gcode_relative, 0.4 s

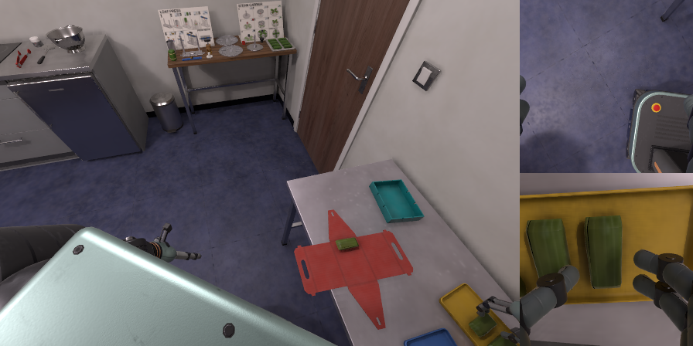R 410 -605 865, 0 0 -100, 69 72 0, 45, tips 0 -31 146, 12 30 147, -12 30 147. L 225 376 900, 37 6 -93, 8 -100 -3, 126, tips 0 75 146, 12 -74 147, -12 -74 146. Base. Camera 120 28 1624, 56 23 -79, 38 -92 0

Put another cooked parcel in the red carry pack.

T1 G91 G1 X-0.4 Y0.4 Z-29.9 A0.0 B0.1 C-0.5 S44.4
